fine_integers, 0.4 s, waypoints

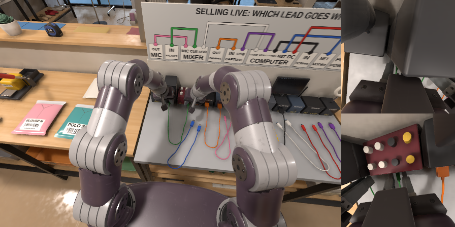R 577 -30 36, 34 22 -92, 1 -97 -23, 24. L 577 78 36, 34 -22 -91, 0 -97 23, 24. Base. Camera 18 8 653, 61 7 -79, 11 -99 0
57713,-2961,3575,-28695,497,-5019,2351,57721,7836,3643,28663,658,5041,2449,0,0,0

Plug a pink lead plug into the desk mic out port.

56038,-4045,7255,-28839,642,-5079,2351,56395,6759,7340,28778,619,5110,2449,23,7,0
